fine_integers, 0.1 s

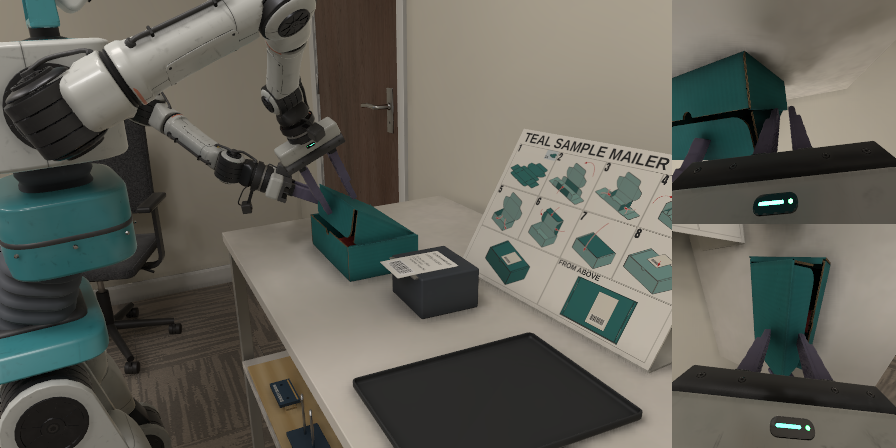R 553 -29 131, 45 5 -89, -87 23 -43, 49. L 612 84 87, 83 -40 -39, 44 90 -1, 18. Base. Camera -4 -996 462, 47 82 -33, 86 -51 -5
55311,-2945,13053,-17029,21219,-3541,4931,61235,8389,8681,4411,19373,-3000,1763,0,0,0

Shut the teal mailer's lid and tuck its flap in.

55674,-2926,12235,-16940,20999,-4006,5231,61152,8462,7221,4502,19690,-2852,1776,-3,0,-1
